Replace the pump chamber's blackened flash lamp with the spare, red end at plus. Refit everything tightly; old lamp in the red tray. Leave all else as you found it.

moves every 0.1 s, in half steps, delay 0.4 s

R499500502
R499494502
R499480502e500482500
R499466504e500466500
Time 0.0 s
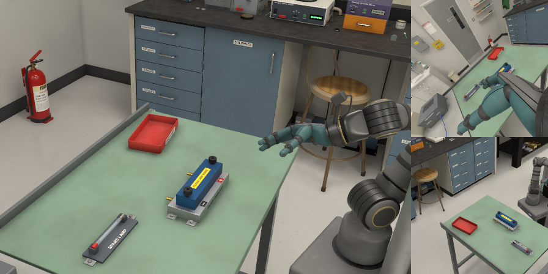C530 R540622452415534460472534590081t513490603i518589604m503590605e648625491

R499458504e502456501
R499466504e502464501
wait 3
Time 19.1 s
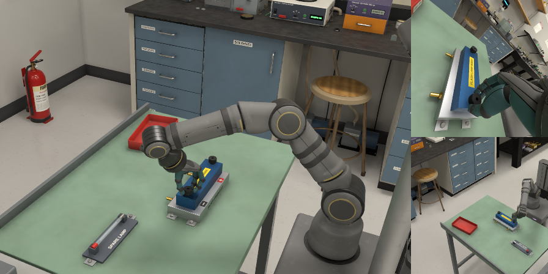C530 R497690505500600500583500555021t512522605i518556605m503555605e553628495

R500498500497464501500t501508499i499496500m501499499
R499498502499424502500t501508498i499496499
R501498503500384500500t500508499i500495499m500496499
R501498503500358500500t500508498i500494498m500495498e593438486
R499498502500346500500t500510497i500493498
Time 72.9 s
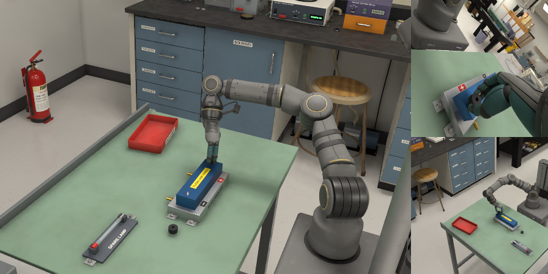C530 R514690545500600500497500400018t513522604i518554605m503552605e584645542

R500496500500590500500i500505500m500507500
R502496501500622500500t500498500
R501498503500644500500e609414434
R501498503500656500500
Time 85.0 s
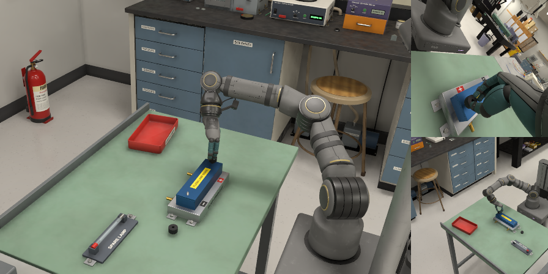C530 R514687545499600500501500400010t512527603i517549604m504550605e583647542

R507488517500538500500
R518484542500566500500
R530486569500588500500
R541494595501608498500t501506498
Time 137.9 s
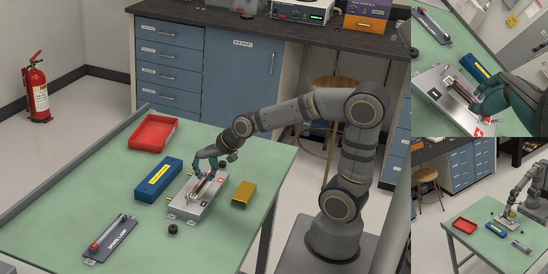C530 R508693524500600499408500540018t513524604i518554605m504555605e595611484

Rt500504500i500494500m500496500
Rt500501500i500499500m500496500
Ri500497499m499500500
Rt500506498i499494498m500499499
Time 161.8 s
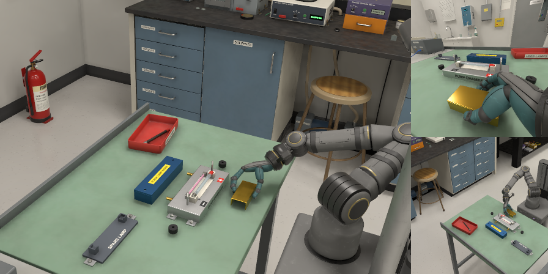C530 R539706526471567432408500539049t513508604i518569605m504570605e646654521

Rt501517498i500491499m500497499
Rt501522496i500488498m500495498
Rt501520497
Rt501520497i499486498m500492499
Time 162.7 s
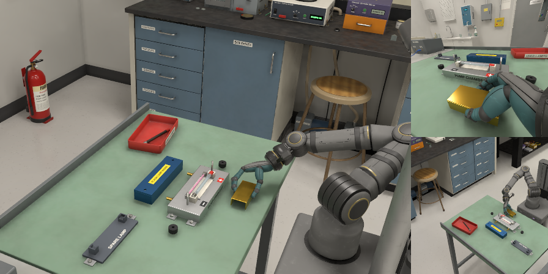C530 R539706526471567432408500539042t513512605i518566605m504566605e646654521

R471418499
R437426501
R405446503e433468558
R384468501e414470571
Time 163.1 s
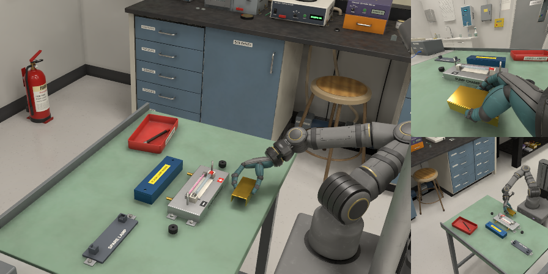C530 R538701526471567432408500539042t513511605i517565605m504566605e646653520

R384486501e408476569
R391496500500502500500e410480559
R405502501e418484547
R422506502
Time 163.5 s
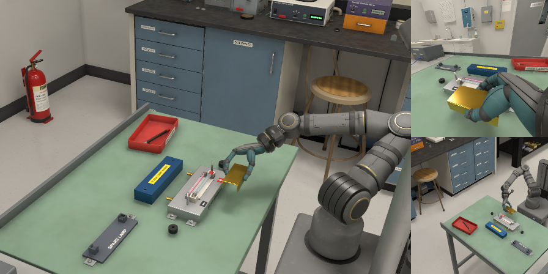C530 R529690526472568432408500539042t513511605i517565605m504566605e641647522

R442514502
R464520501
R481520500
hold
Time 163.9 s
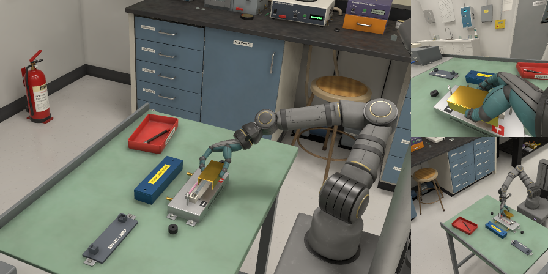C530 R512689526472568432408501539042t513511605i517565605m504566605e627643533

hold
hold
hold
hold
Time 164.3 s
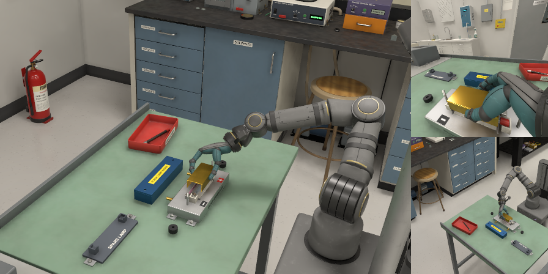C530 R506692526471568432408500539042t513511605i517565605m504566605e619643536

R497504501
R497510501499500502500
R497514501
R500516500
R500516500
R500514500497500501500
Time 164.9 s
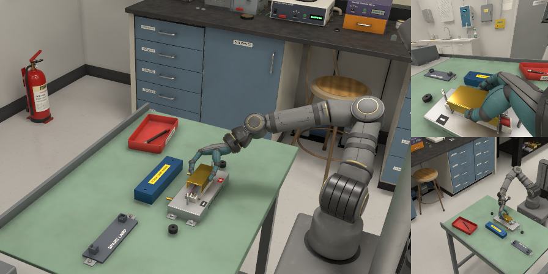C530 R506692526471568432408500540042t513511605i517565605m504566605e619643537

R497512501
R497508501
hold
R500502500
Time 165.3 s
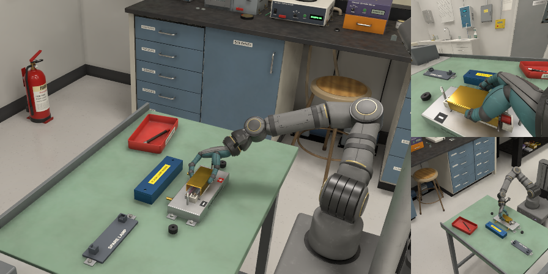C530 R506695526470567432408500540042t513511605i517565605m504566605e619645538

hold
hold
hold
R499500502
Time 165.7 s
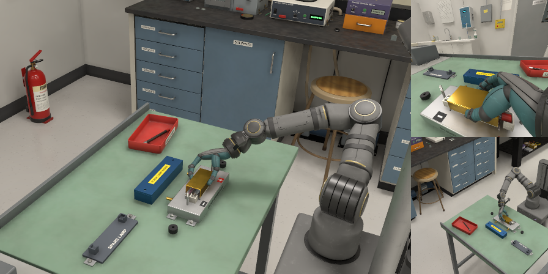C530 R506697526470566431408499540042t513511605i517565605m504566605e619647539

R499502502501500498500
R502506501
R500510500
R499510497
R497506495
R497504495
hold
Rt503521496m500494499
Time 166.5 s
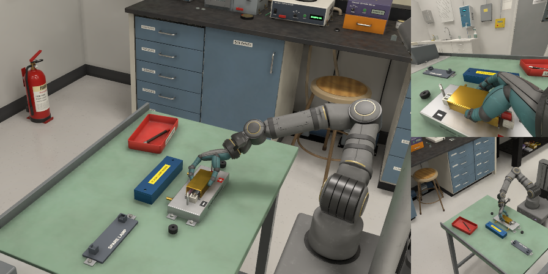C530 R506697526470567432408500540042t513511605i517565605m504566605e619646539

R499502502
hold
hold
hold
Rt501514498i500491499m500496499
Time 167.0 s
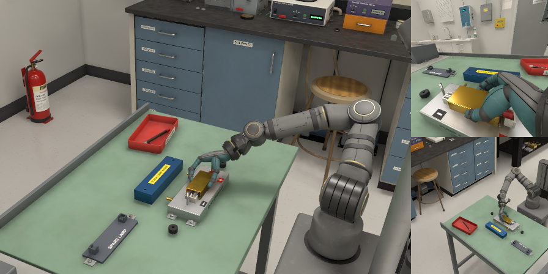C530 R506698526470567432408500540042t512511605i517565605m504566605e619647539

Rt500503500i500498500m500499500
Rt500499500i500501500m500501500
R500500500t500499500i500501500m500502500
Rt500498500i500502500m500502500
Rt500498500i500502500m500503500
Rt500494500i500507500m500506500
Rt500494500i500508500m500507500
Ri500506500
hold
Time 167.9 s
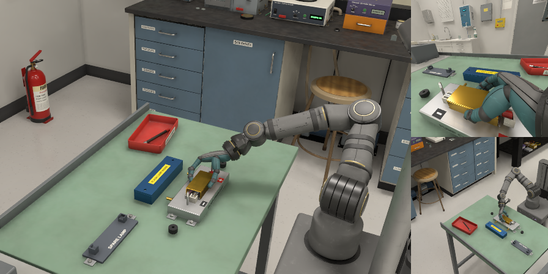C530 R506699526470567432408500540046t513509605i518568606m504568606e619647539

hold
hold
R499492502t500495500i500505500m500505500
R499474502t500493500i500507500m500507500
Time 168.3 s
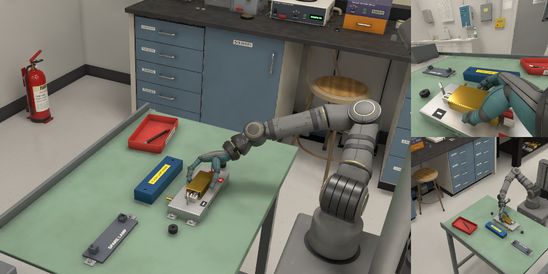C530 R506699526470567432408500540059t513503605i518575606m504575606e619647539

R492454504
R469440513
R440442525497500501500
R405460541495500503500m500501500
R383480550492500504500
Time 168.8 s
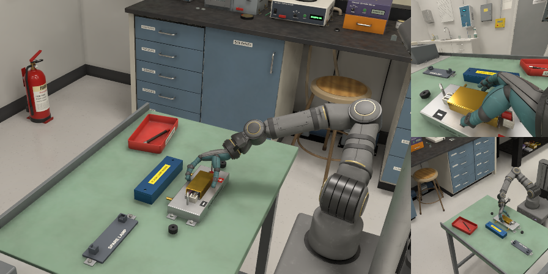C530 R506697526470567432408500540071t513497605i518581606m504581606e619646539

R378494553492500504500
R386504547492500504500
R407516539
R429528530495502503500
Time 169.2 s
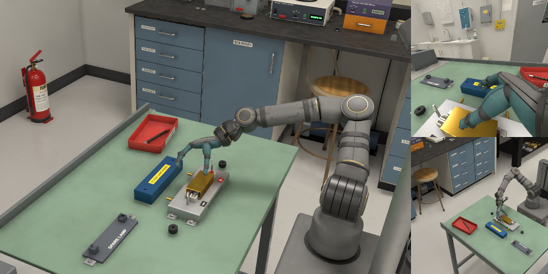C530 R496688531470565431408500539075t513496605i518583606m503583606e613644539

R456536519
R476536509497500501500
R491524503
hold
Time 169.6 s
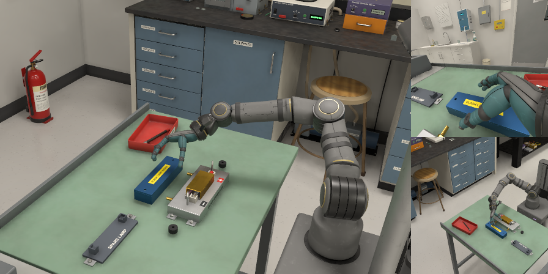C530 R479689538470562428408500539075t513496605i518583606m503583606e595650545

R500504500
hold
hold
hold
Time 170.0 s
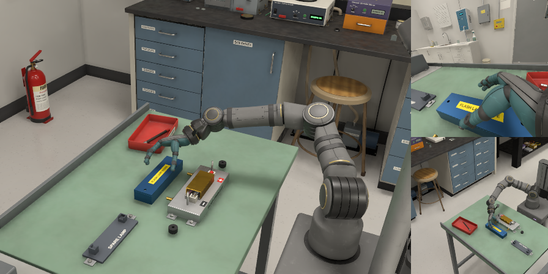C530 R475693540469561427408500539075t513496605i518583606m503583606e589655546

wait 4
R502514501
R501532503
R501546503
R499550502t500502500i500498500m500498500
R500544500500502500500t500504500i500496500m500496500
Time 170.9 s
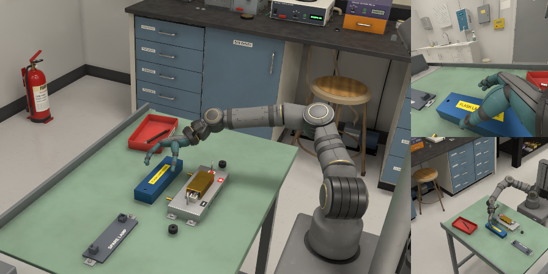C530 R475694540469561427408500539075t513496605i518583606m503583606e589655547

R500534500m500496500
R500522500t500504500i500497500m500496500
Rt500503500i500497500m500495500
R500504500t500503500i500497500m500495500
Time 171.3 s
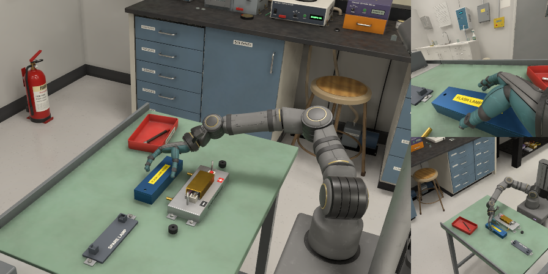C530 R475701540469561427408500539072t513497605i518581606m503582606e589658548

Rt500503500i500497500m500495500
Rt499503500i500497500m500495500
Rt499503500i500497500m500495500
Rt500503500i500497500m500500499
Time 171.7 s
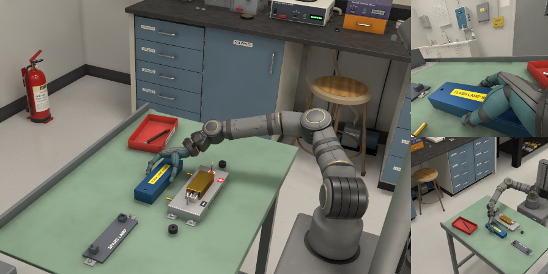C530 R475704540469561427408500540063t513501605i518577606m504576606e589660548

Rt500498500i500497500m500501500
Ri500497500
Rt500505500i500498500m500497500
Rt501520499i500490499m500493499
Rt502532495i499481498m500489498
R500488500t502534494i499479497m500488498
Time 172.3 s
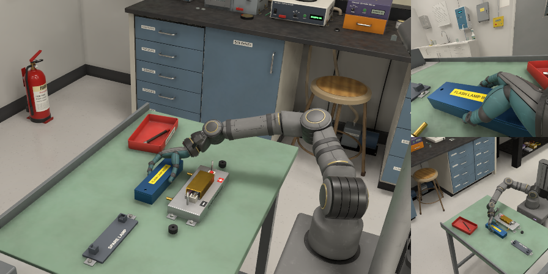C530 R475705540469561427408500540056t513504605i518573606m504573605e589660548

R500468500t502534492i499477496m500486497
R500438500t503534492
R502408501
R519394493
R551398479
R586422462
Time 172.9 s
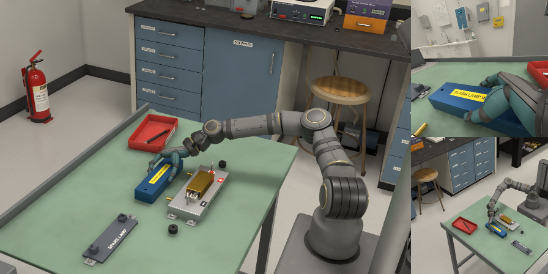C530 R475703540469561427408500540052t512507605i517571605m503572605e589660548

R610454451
R618480448
R613494450498498499500
R598504456
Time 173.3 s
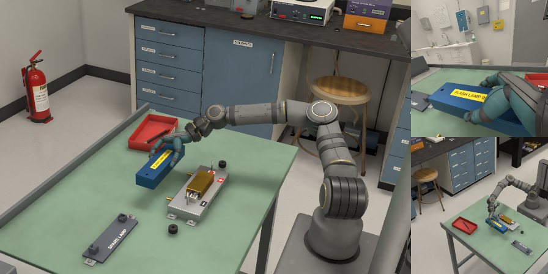C530 R477689539468561427408500540052t512507605i517571605m503572605e592651545

R576516466
R552528477
R529532488
R512528495
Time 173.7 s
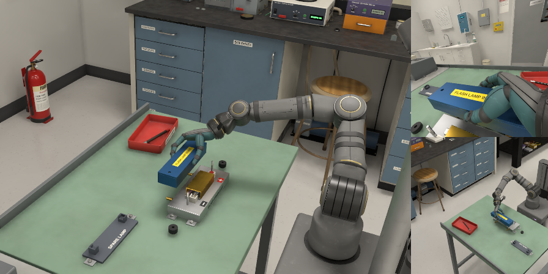C530 R495683531468561427408500540052t512507605i517571605m503571605e610645540

hold
R500508500
R500502500
hold
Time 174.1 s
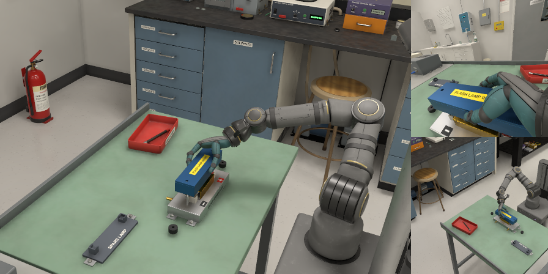C530 R505686527469561427408500540052t512507605i517571605m503571605e620645537

hold
hold
R500500500
R500502500499500502500
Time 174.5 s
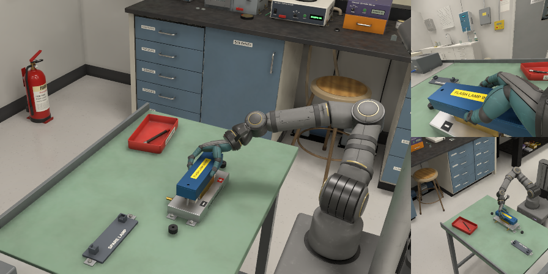C530 R506689526469560427408500539052t512507605i517571605m503571605e620646538

R500506500
R500510500
R500512500
R500514500
R500514500
R500514500
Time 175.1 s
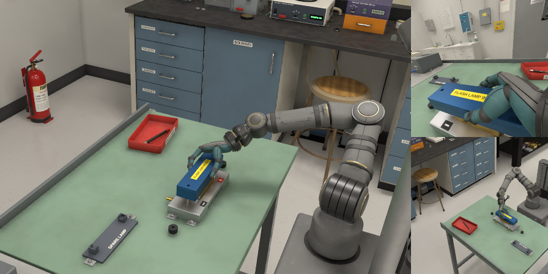C530 R506689526468560427408500539052t512507605i517571605m503571605e621647538

R500510500
hold
hold
hold
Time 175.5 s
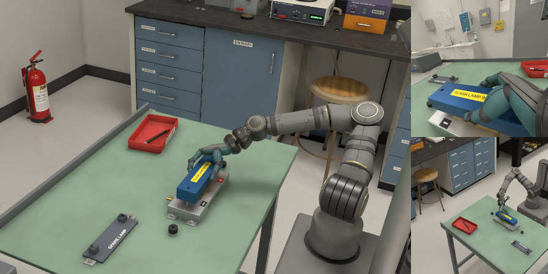C530 R506692526468560426408500539052t512507605i517571605m503571605e621648539

hold
R500502500498502499500
R497506501
R497510501
R497512501
R500512500
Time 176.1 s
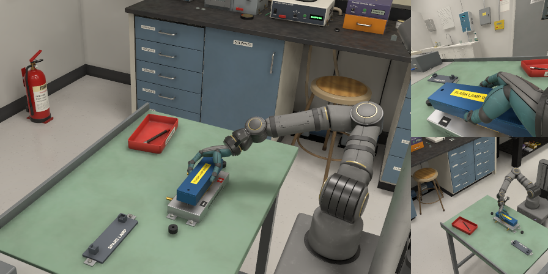C530 R506693526468560427408500539052t512507605i517571605m503571605e621649539

R500514500
R500514500
hold
hold
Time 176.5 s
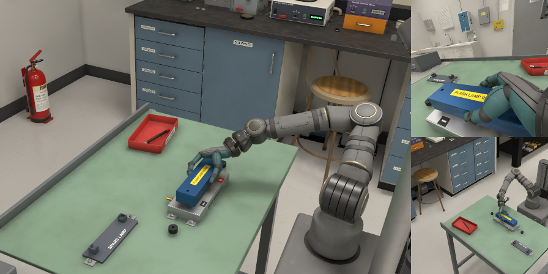C530 R506694526468559426408500540052t512507605i517571605m503571605e620649540

hold
hold
R500500500t503521498i500486499m500492499
Rt500504500i500498500m500498500
